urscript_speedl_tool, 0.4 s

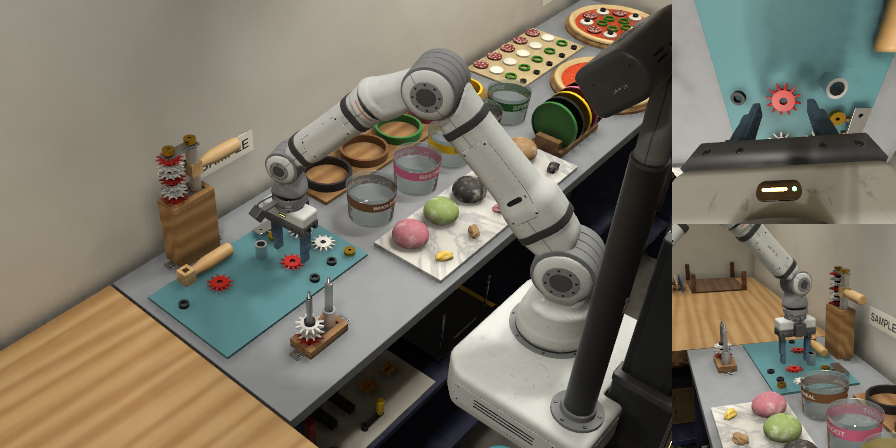R -91 1142 1333, 1 100 -1, -79 1 62, 62. Base. Camera 1190, 0 63 78, 100 0 0

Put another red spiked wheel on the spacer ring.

speedl(in_tool([-0.001, -0.001, 0.056, 0.00, 0.00, 0.00]), a=5)
rq_move(111)
set_base([0.000, 0.000, 0.000])
